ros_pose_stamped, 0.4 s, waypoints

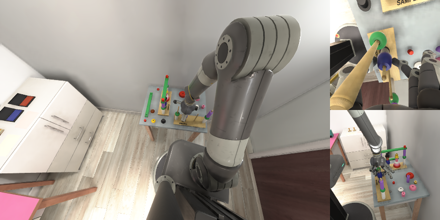R 405 144 107, 0 -1 -100, 100 -8 0, 37, tips 0 -32 176, 30 107 171, 0 28 178, -30 95 176. Camera 2 177 870, 46 15 -88, 31 -95 0
pose: {position: {x: 0.4052, y: 0.1443, z: 0.1069}, orientation: {x: 0.736, y: 0.677, z: -0.006, w: 0.004}}
gripper: {position: 0.0368}
thumb: {thumb_x: 0.0000, thumb_y: -0.0323, thumb_z: 0.1758}
index: {index_x: 0.0303, index_y: 0.1068, index_z: 0.1711}
middle: {middle_x: 0.0000, middle_y: 0.0277, middle_z: 0.1781}
ring: {ring_x: -0.0303, ring_y: 0.0946, ring_z: 0.1762}

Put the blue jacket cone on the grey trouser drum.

pose: {position: {x: 0.4056, y: 0.1444, z: 0.0972}, orientation: {x: 0.727, y: 0.687, z: 0.000, w: 0.001}}
gripper: {position: 0.0430}
thumb: {thumb_x: 0.0000, thumb_y: -0.0361, thumb_z: 0.1759}
index: {index_x: 0.0303, index_y: 0.1083, index_z: 0.1707}
middle: {middle_x: 0.0000, middle_y: 0.0317, middle_z: 0.1784}
ring: {ring_x: -0.0303, ring_y: 0.0942, ring_z: 0.1763}
